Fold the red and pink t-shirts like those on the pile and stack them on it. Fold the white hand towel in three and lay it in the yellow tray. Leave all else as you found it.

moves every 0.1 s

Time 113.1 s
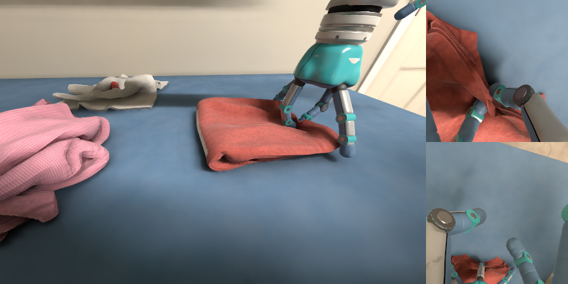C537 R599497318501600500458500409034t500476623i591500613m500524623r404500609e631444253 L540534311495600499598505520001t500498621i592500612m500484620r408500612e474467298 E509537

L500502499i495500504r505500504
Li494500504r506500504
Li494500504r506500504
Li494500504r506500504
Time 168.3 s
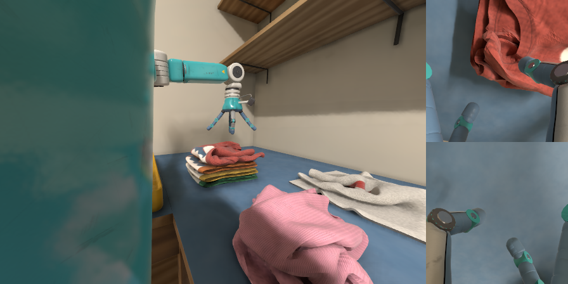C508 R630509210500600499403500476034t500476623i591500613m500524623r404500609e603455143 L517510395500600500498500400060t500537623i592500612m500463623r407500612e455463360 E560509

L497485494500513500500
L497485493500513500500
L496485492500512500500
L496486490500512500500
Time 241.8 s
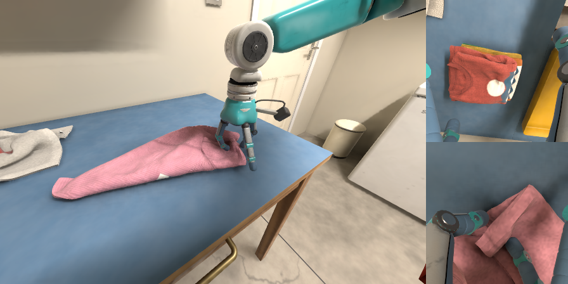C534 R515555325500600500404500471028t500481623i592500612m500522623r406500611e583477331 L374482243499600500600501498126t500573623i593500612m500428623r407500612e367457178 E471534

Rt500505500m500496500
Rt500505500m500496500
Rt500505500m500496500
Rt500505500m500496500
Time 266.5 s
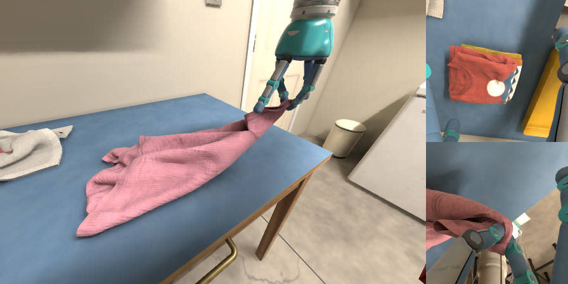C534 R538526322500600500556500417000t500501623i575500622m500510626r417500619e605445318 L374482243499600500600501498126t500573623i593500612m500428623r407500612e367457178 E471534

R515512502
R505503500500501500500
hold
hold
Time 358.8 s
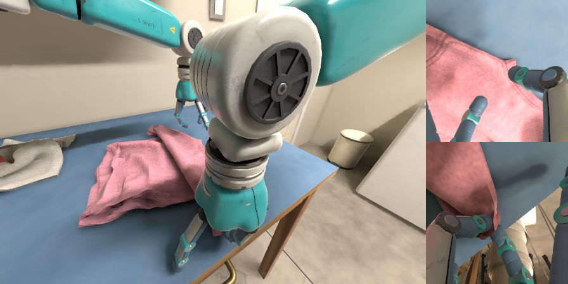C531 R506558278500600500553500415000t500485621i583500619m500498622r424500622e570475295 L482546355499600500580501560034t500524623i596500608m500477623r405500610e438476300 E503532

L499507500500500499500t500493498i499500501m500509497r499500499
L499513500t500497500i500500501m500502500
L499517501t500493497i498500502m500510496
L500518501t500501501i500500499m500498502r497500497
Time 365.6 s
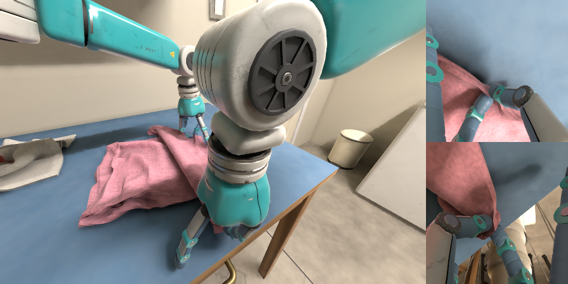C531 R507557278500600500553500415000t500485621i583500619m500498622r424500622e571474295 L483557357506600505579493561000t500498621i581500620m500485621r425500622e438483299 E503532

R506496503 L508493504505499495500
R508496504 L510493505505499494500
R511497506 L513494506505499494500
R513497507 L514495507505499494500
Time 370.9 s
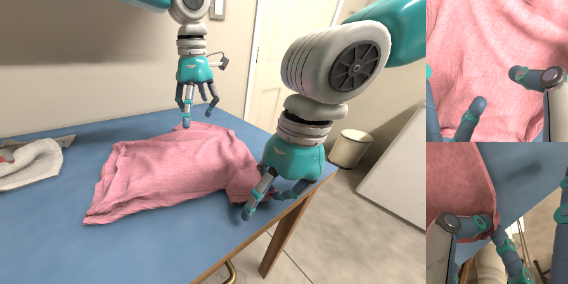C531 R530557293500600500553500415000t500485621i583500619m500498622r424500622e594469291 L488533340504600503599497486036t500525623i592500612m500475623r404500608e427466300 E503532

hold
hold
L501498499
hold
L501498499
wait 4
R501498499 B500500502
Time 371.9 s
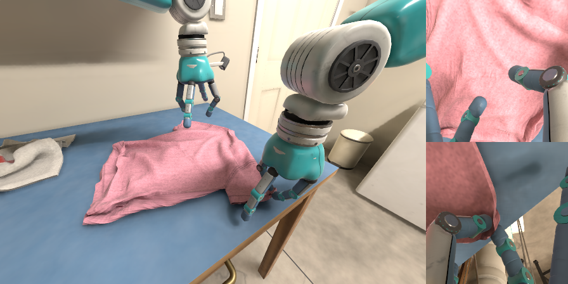C531 R530557293500600500553500415000t500485621i583500619m500498622r424500622e594469291 L489532340504600503599497486036t500525623i592500612m500475623r404500608e427466300 E503532

L498499499 B500500504
R502499499 L496499499 B500500507
R502499498500501500500 L495498499500499500500 B500500510
R502499497 L494498498 B500500512
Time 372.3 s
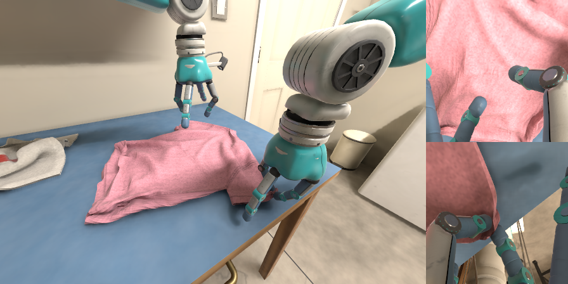C531 R531557293500600500552500415000t500485621i583500619m500498622r424500622e595469291 L488533339504600503599497486036t500525623i592500612m500475623r404500608e426466300 E503532

R503498497500501500500 L494498498500499500500 B500501513
R505499497500502500500 L495499499500499500500 B500501515
R506499497500503500500 L496499499500499500500 B500502516
R507499496500503500500 L496498499500499500500 B500503517
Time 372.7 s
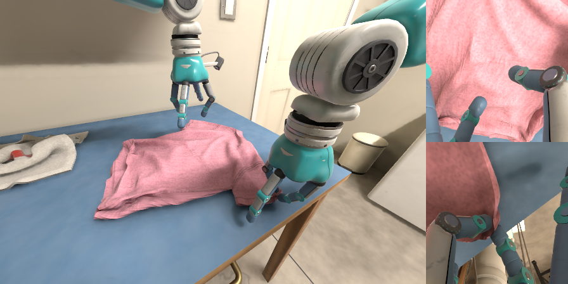C531 R533557292500600500550500413000t500485621i583500619m500498622r424500622e597469290 L485533339504600503599497488036t500525623i592500612m500475623r404500608e424466300 E503532

R507498496501503500500 L496498499 B500503518
R508498495501503500500 L496498499500499500500 B500504520
R509499494500504500500 L495499499 B500505521
R509499494500504499500 L495499499 B500506521
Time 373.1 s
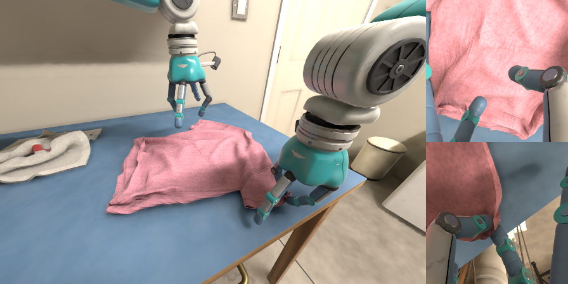C531 R536557290500600500546500411000t500485621i583500619m500498622r424500622e600468289 L484532339504600503599497489036t500525623i592500612m500475623r404500608e422466300 E503532

R509499494500504500500 L496499499 B500507522
R510499494500504500500 L497498499 B499508522
R511499492500505500500 L497498499 B498509522
R511499491500505500500 L497498498 B498510523
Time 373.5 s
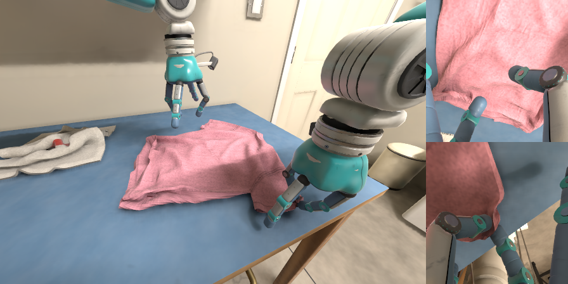C531 R540557288500600500541500409000t500485621i583500619m500498622r424500622e604468288 L482533339504600503599497489036t500525623i592500612m500475623r404500608e420465299 E503532

R510498492500505500500 L496499498500499500500 B498511525
R510499492500504500500 L496499500 B497512524
R511499492500505500500 L497499500 B497513523
R511499490500505500500 L498498498 B497514525
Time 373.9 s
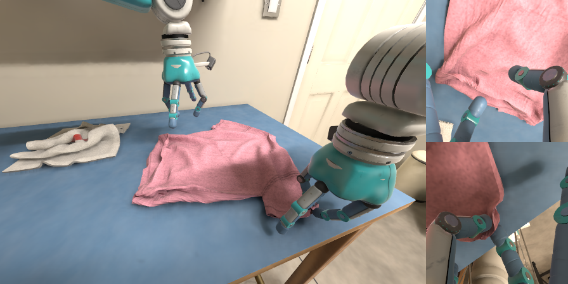C531 R545557285500600500533500406000t500485621i583500619m500498622r424500622e609468284 L481533339504600503599497490036t500525623i592500612m500475623r404500608e419465300 E503532

R509499491500505500500 L497498499 B497515523
R509499491500505500500 L498499500 B497516523
R510498491500504500500 L498499499 B496517523
R509499491500504500500 B496518520
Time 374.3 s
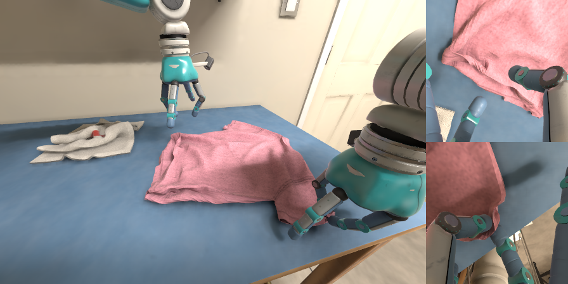C531 R549557281500600500527500404000t500485621i583500619m500498622r424500622e613468282 L480533339504600503599497490036t500525623i592500612m500475623r404500608e419465299 E503532

R509499490500505500500 B496519522
R507499492500504499500 L498498500 B496520520
R508499492500504499500 L500499500500501500500 B496521518
R508498491500504500500 B496522517
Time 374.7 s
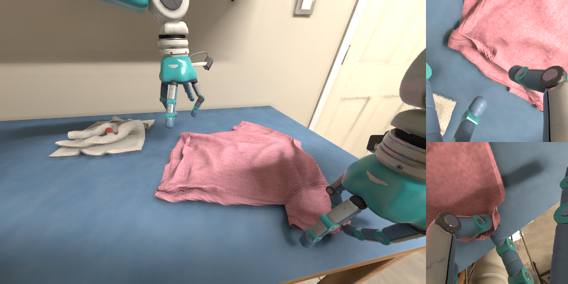C531 R553557278501600500520500402000t500485621i583500619m500498622r424500622e616468280 L479533339504600503599497489036t500525623i592500612m500475623r404500608e418465299 E503532

R507498491500504500500 L502498499501501500500 B496523513
R506499491500504500500 L502498500 B496524512
R505499492500503500500 L502498500500501500500 B496524511
R504499494500502500500 B496525509
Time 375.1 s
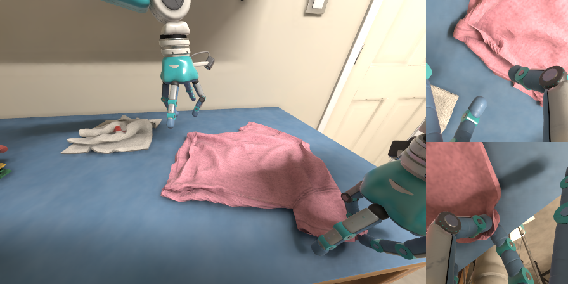C531 R556557274500600500515500401000t500485621i583500619m500498622r424500622e619469277 L480533339504600503599497488036t500525623i592500612m500475623r404500608e419465299 E503532

R503499495500502500500 L502498499500501500500 B495525507
R503499495500502500500 L503499499 B495526505
B496526505
R501499498 L501499500
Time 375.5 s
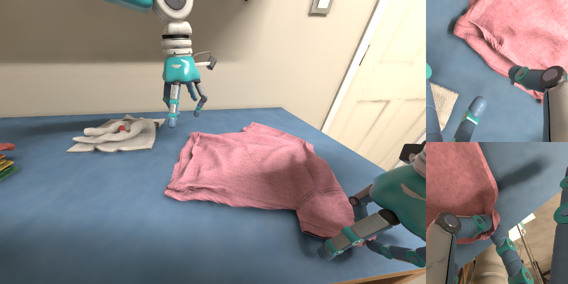C531 R557557273500600500512500401000t500485621i583500619m500498622r424500622e620469276 L481532339504600503599497487036t500525623i592500612m500475623r404500608e420466300 E503532

R501499498500501500500 L502499500500501500500
R502498496 L505498499
L504498500500501500500
R500499499500501500500
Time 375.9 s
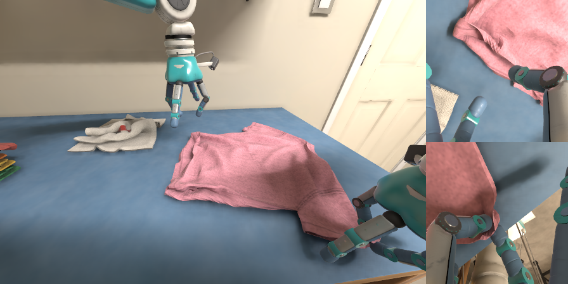C531 R557557272500600500512500401000t500485621i583500619m500498622r424500622e621469276 L482532340504600503599497486036t500525623i592500612m500475623r404500608e421466300 E503532

hold
hold
L501498499
hold
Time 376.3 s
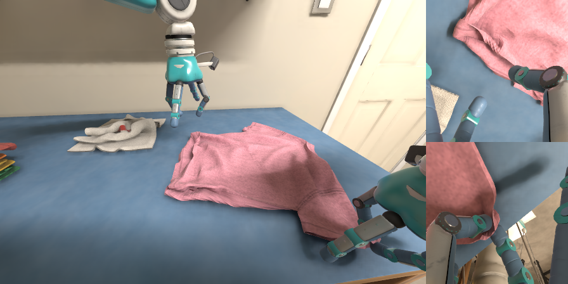C531 R557557272500600500511500401000t500485621i583500619m500498622r424500622e621469276 L482533340504600503599497486036t500525623i592500612m500475623r404500608e421466300 E503532

L500499499
Lt500496500m500504500 B500500500
L499498496500503500500t500495500m500505500
L498499495500505500500t500495500m500505500
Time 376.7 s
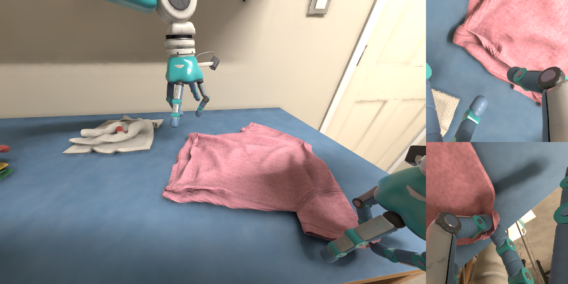C531 R557557272500600500511500401000t500485621i583500619m500498622r424500622e621469276 L482533340504600503599497484031t500522623i592500612m500478623r404500608e421466300 E503532

R498498500500499500500 L494498490500506500500t500495500m500505500
L494497488500507501500t500495500m500505500
L497499490500508501500t500499500m500501500
R501500500500501500500 L499500491500509501500t500493497i503500497m500511495r502500502
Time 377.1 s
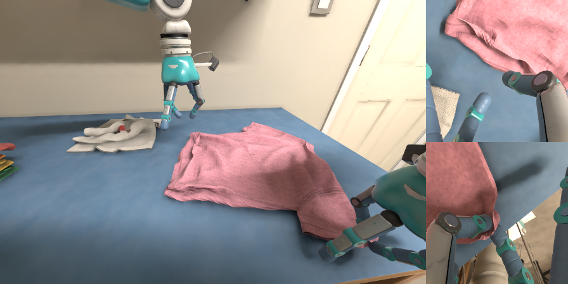C531 R557557272500600500512500401000t500485621i583500619m500498622r424500622e621469276 L481532336503600503597498474021t500516623i592500612m500482623r404500608e418465299 E503532

L499500489500511500500t500498500i504500496m500503500r500500501
L499500487500512500500t500493497i503500497m500510495r502500502
R501499498 L499500486500513501500t500488494i501500499m500516491r503500503
L498501486500514501500t500502501i504500496m500498501r499500499
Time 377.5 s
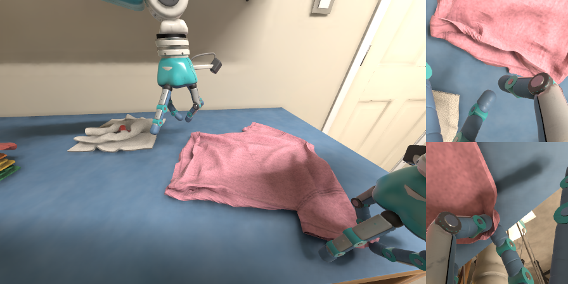C531 R557557272500600500511500401000t500485621i583500619m500498622r424500622e621469276 L480533331503600502591498458003t500509620i592500613m500493619r405500610e416465299 E503532

L497502484500515501500
R500498499 L497502482499516501500m500490506r498500498
L497502481499517501500
L497503481500518501500
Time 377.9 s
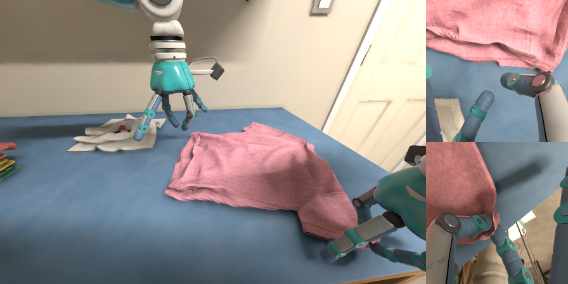C531 R557557272500600500511500401000t500485621i583500619m500498622r424500622e621469276 L479535324502600501578499437015t500514623i592500612m500486623r404500609e413465298 E503532

L497504481500518501500
L498504481500519501500
L499504481500519501500
L499505481500518501500
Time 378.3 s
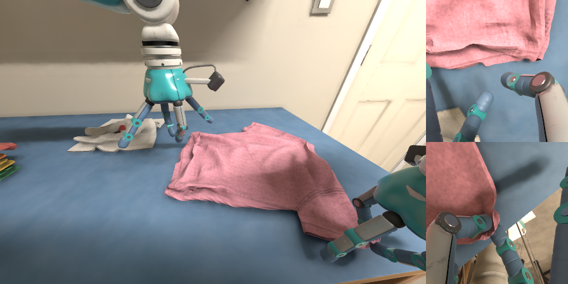C531 R557557272500600500511500401000t500485621i583500619m500498622r424500622e621469276 L479537316500600501558500418016t500515623i592500612m500486623r404500609e411466298 E503532

L498506482499517501500
L498507482499516500500
L499509484500515500500
L500509485500515500500
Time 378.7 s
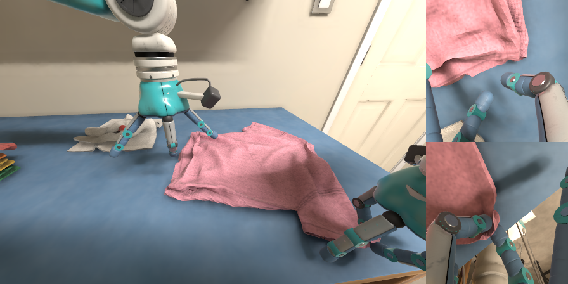C531 R557557272500600500511500401000t500485621i583500619m500498622r424500622e621469276 L478541308500600500536500407016t500515623i592500612m500486623r404500609e410468298 E503532

L500509486500514500500
L500509488500512500500
L500509489500510500500
L500508490500509500500
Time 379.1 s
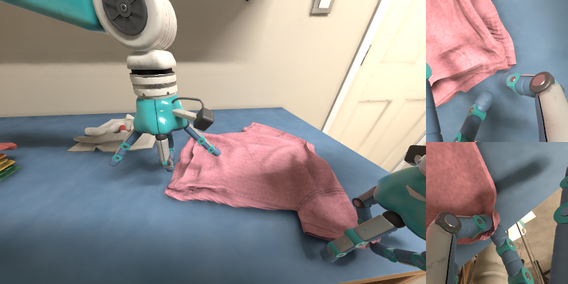C531 R557557272500600500511500401000t500485621i583500619m500498622r424500622e621469276 L478544304500600500520500402016t500515623i592500612m500486623r404500609e410470298 E503532

L500507491500509500500
L500506492500508500500
L500506493500507500500
L500505493500506500500
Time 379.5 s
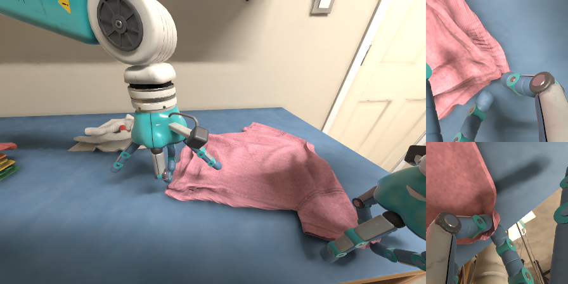C531 R557557272500600500511500401000t500485621i583500619m500498622r424500622e621469276 L478548300500600500507500400016t500515623i592500612m500486623r404500609e411472298 E503532

hold
hold
L500499499
hold
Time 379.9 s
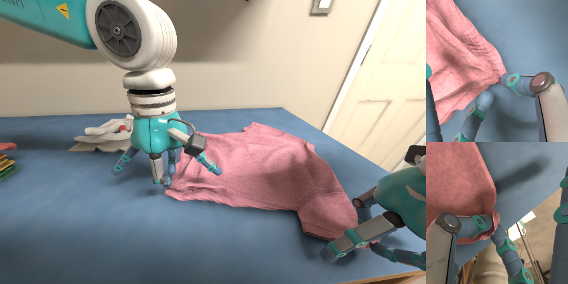C531 R557557272500600500511500401000t500485621i583500619m500498622r424500622e621469276 L478549299500600500503500400016t500515623i592500612m500486623r404500609e411472298 E503532

hold
hold
L502501496
L504504493
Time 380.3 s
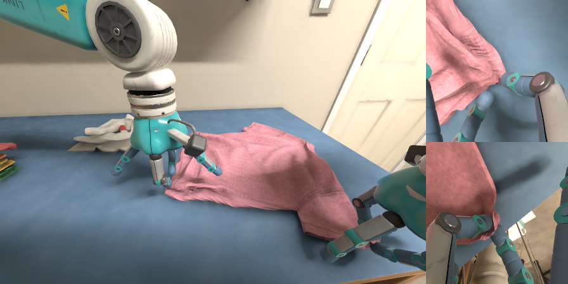C531 R557557272500600500511500401000t500485621i583500619m500498622r424500622e621469276 L478550299500600500504500400016t500515623i592500612m500486623r404500609e411473298 E503532

L505508490500501500500
L505511490
L503513492
L501514496e503508500
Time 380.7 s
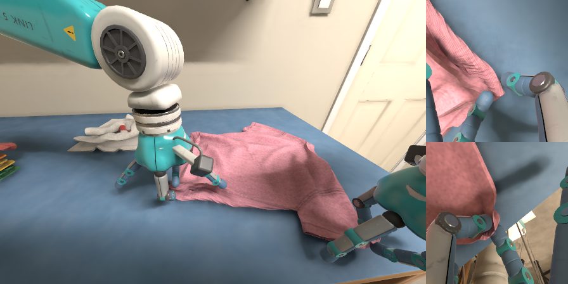C531 R557557272500600500511500401000t500485621i583500619m500498622r424500622e621469276 L480555295500600500503500400016t500515623i592500612m500486623r404500609e413476298 E503532

L500512498e502506500
L500509499e502505500
hold
L500500500
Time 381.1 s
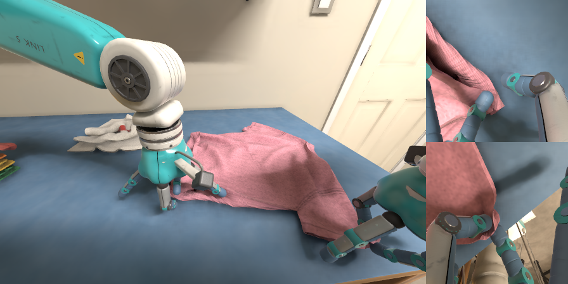C531 R557557272500600500511500401000t500485621i583500619m500498622r424500622e621469276 L480559295500600500503500400016t500515623i592500612m500486623r404500609e414478298 E503532

hold
hold
hold
hold
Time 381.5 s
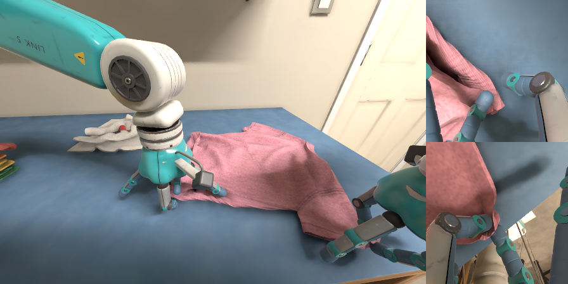C531 R557557272500600500511500401000t500485621i583500619m500498622r424500622e621469276 L480559295500600500503500400016t500515623i592500612m500486623r404500609e414478298 E503532

L500500499
L500501499
L500501499
L500501499
